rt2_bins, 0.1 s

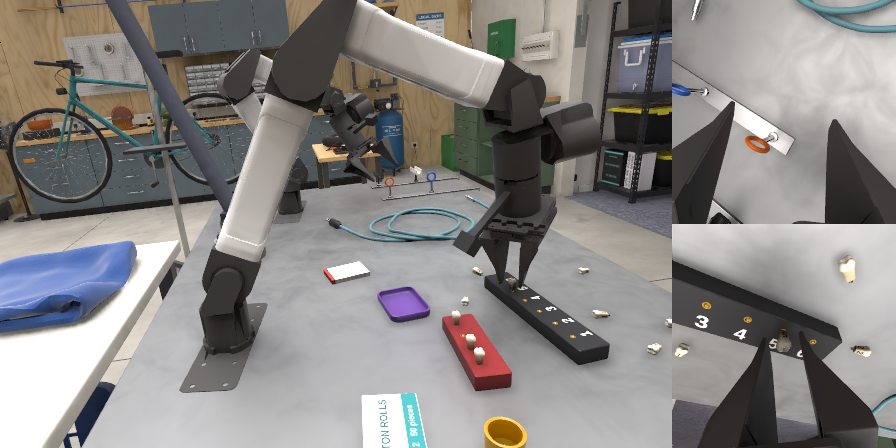R 458 -247 43, 16 20 -97, -80 60 -1, 24. L 318 302 95, 53 -22 -82, -81 -42 -41, 75. Camera 257 -786 326, -7 94 -32, 100 4 -9

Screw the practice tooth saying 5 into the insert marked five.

0 128 128 128 127 129 167 174 128 128 128 128 128 128 0
